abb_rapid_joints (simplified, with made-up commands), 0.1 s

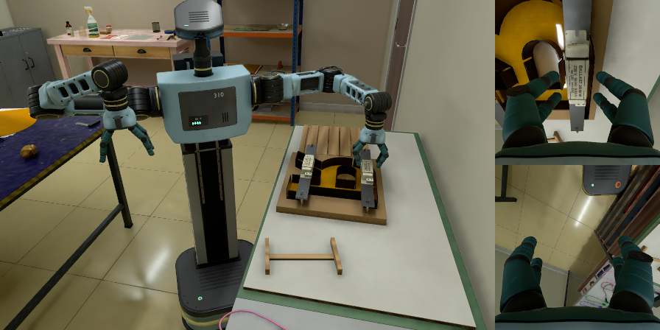R joints 129 73 -96 124 -62 109 146, 337 -269 316, 0 0 -100, 0 100 0, 112, tips 19 -66 131, 19 66 131, -19 66 131, -19 -66 131. L joints 98 110 -96 110 -92 92 62, 308 530 135, 0 0 -100, 48 88 0, 51, tips 19 34 131, 19 -34 131, -19 -33 131, -19 33 131. Torso joints 691. Base. Camera 1315 -144 794, -84 19 -50, 24 97 -3
T_ROB_R: MoveAbsJ [128.9,72.8,-95.6,124.3,-61.8,109.0,145.7], v10, fine, tool0;
T_ROB_R: g_MoveTo 111.7;
T_ROB_R: Set_thumb [18.6,-65.9,131.1];
T_ROB_R: Set_index [18.6,65.7,131.2];
T_ROB_R: Set_middle [-18.6,65.7,131.2];
T_ROB_R: Set_ring [-18.6,-65.7,131.2];
T_ROB_L: MoveAbsJ [97.8,110.2,-96.3,110.4,-92.0,91.8,61.8], v10, fine, tool0;
T_ROB_L: g_MoveTo 51.4;
T_ROB_L: Set_thumb [18.6,33.9,131.3];
T_ROB_L: Set_index [18.6,-33.7,131.1];
T_ROB_L: Set_middle [-18.6,-33.3,130.8];
T_ROB_L: Set_ring [-18.6,33.4,130.6];
Set_torso [690.9];
Set_base [0.0,0.0,0.0];

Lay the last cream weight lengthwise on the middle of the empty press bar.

T_ROB_R: MoveAbsJ [128.8,72.9,-95.7,124.4,-61.9,109.0,145.7], v10, fine, tool0;
T_ROB_L: MoveAbsJ [102.1,109.3,-90.7,109.8,-89.9,101.4,62.1], v300, fine, tool0;
T_ROB_L: g_MoveTo 52.0;
T_ROB_L: Set_thumb [18.6,34.1,131.3];
T_ROB_L: Set_index [18.6,-34.1,131.1];
T_ROB_L: Set_middle [-18.6,-34.2,130.8];
T_ROB_L: Set_ring [-18.6,33.8,130.6];
